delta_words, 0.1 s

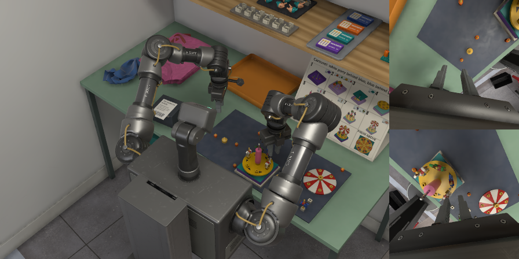R 238 1427 1272, 0 100 0, 93 0 36, 20. L 39 1408 1518, 0 100 0, -26 0 -97, 34. Base. Camera 1566, -3 71 70, 100 5 0

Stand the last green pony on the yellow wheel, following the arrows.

R right 19 down 16 near 52 ccw 7 open 6 L right 0 B500500500
